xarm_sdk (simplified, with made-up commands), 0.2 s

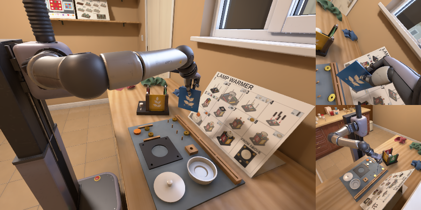R 574 -227 223, 13 7 -99, 84 52 15, 0, tips 12 34 104, 20 42 106, 5 44 105, -8 36 47. Base. Camera 232 -715 458, 33 82 -47, 93 -36 2
arm.set_servo_cartesian([573.9, -227.3, 223.2, 171.7, 0.2, 121.6])
arm.set_gripper_position(0)
arm.move_thumb(11.7, 33.8, 103.9)
arm.move_index(20.0, 42.3, 105.6)
arm.move_middle(4.6, 43.8, 104.8)
arm.move_ring(-8.3, 35.6, 47.4)
base.move(0.0, 0.0, 0.0)

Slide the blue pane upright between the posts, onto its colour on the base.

arm.set_servo_cartesian([565.9, -147.7, 238.8, 171.2, -0.1, 131.3])
arm.move_thumb(17.3, 66.5, 84.6)
arm.move_index(14.5, 25.0, 96.3)
arm.move_middle(4.1, 28.9, 95.7)
arm.move_ring(-8.3, 35.1, 47.7)
base.move(-0.1, 0.1, 0.0)
